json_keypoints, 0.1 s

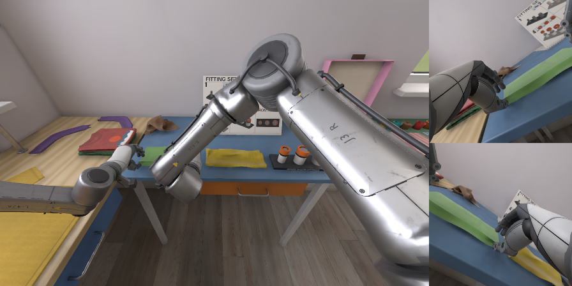R 614 97 795, 58 0 -82, 82 0 58, 25, tips 15 30 134, 25 71 136, 7 71 135, -11 43 71. L 613 314 795, 57 0 -82, -82 0 -57, 25, tips 15 -30 134, 25 -71 135, 7 -71 135, -11 -44 72. Base. Head 0 38. Camera 141 3 1256, 79 0 -62, 0 -100 0
{"right": {"points": [544.2, 97.3, 893.2, 595.2, 97.1, 782.3, 631.8, 97.3, 808.2], "thumb": [15.2, 30.3, 134.5], "index": [25.4, 71.3, 135.5], "middle": [7.0, 71.3, 135.4], "ring": [-10.6, 43.4, 71.3]}, "left": {"points": [544.6, 313.9, 893.2, 594.9, 313.6, 782.0, 631.9, 313.5, 807.8], "thumb": [15.1, -29.8, 134.3], "index": [25.2, -71.0, 135.0], "middle": [7.1, -71.2, 135.2], "ring": [-10.7, -43.6, 71.6]}, "base": [0.0, 0.0, 0.000], "head": [0.001, 0.663]}

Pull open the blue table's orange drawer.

{"right": {"points": [532.9, 97.4, 906.7, 583.8, 97.0, 795.8, 620.5, 97.2, 821.8], "thumb": [15.3, 30.8, 134.5], "index": [25.4, 71.4, 135.5], "middle": [7.0, 70.6, 135.5], "ring": [-10.7, 43.3, 71.0]}, "left": {"points": [533.5, 314.1, 906.2, 583.6, 313.7, 794.8, 620.8, 313.6, 820.8], "thumb": [15.1, -30.0, 134.3], "index": [25.2, -70.7, 135.0], "middle": [7.1, -71.9, 135.1], "ring": [-10.7, -43.6, 71.3]}, "base": [0.0, 0.1, 0.000]}
